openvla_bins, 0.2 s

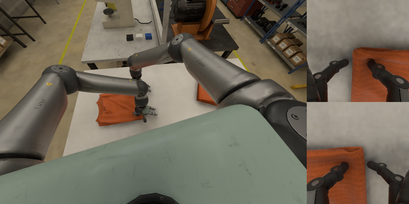R -131 -92 847, -9 45 89, 98 -13 17, 36, tips 0 -27 145, 23 102 130, 0 26 146, -23 102 129. L -84 92 756, -9 45 89, -98 14 -17, 36, tips 0 28 145, 23 -101 131, 0 -26 147, -23 -98 133. Base. Camera 740, 0 -44 -90

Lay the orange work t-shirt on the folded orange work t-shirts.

126 128 128 128 128 128 62 128 131 128 128 128 128 128 125 128 128 128 128 127 128 128 128 128 128 58 128 124 128 128 128 128 128 131 128 128 128 128 128 128 128
